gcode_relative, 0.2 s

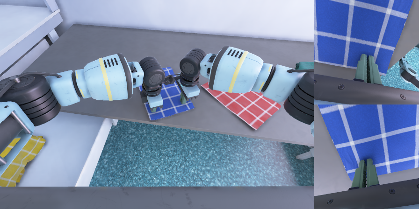R 579 -118 764, 1 1 -100, 95 31 1, 4. L 535 17 764, 1 0 -100, -95 -30 -1, 3. Base. Head 0 54. Camera 198 0 1266, 58 0 -81, 0 -100 0

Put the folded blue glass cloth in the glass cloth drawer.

T1 G91 G1 X-15.0 Y7.9 Z0.0 A-0.1 B0.2 C-3.9 S7.0
T2 G91 G1 X-5.0 Y10.6 Z0.0 A-0.4 B-0.1 C-3.8 S6.7
